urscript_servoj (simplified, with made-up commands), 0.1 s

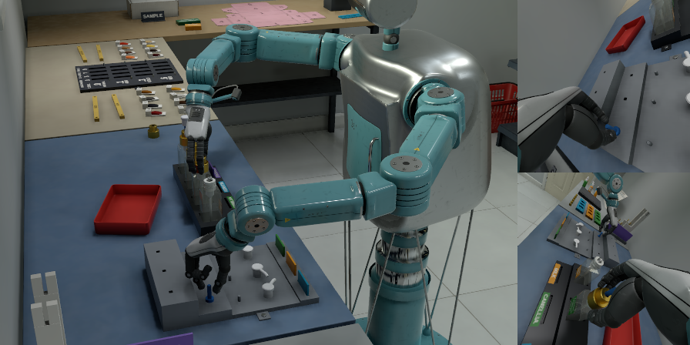R joints 105 29 -93 90 96 -52 -2, 553 -37 132, -1 0 -100, 47 88 -1, 43, tips 15 18 124, 24 76 126, 6 76 126. L joints 89 53 -83 64 106 -55 -37, 630 363 60, 0 0 -100, -77 64 0, 7, tips 15 -31 124, 15 -63 125, 7 -43 74. Torso joints 260. Base. Camera 861 1461 839, -26 -86 -43, -96 29 0
right: servoj([1.8251, 0.5122, -1.6297, 1.5683, 1.6711, -0.9163, -0.0355])
right: rq_move(140)
right: set_thumb([0.015, 0.018, 0.124])
right: set_index([0.024, 0.076, 0.126])
right: set_middle([0.006, 0.076, 0.126])
left: servoj([1.5617, 0.9243, -1.4503, 1.1109, 1.8560, -0.9592, -0.6460])
left: rq_move(236)
left: set_thumb([0.015, -0.031, 0.124])
left: set_index([0.015, -0.063, 0.125])
left: set_middle([0.007, -0.043, 0.074])
set_torso([0.260])
set_base([0.000, 0.000, 0.0000])

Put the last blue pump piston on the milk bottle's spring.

right: servoj([1.7164, 0.4365, -1.4672, 1.3491, 1.8916, -1.1223, -0.6257])
right: set_thumb([0.015, 0.017, 0.124])
right: set_index([0.024, 0.076, 0.125])
right: set_middle([0.006, 0.077, 0.126])
left: servoj([1.5632, 0.9247, -1.4500, 1.1111, 1.8562, -0.9606, -0.6457])
left: rq_move(235)
left: set_middle([0.007, -0.043, 0.075])
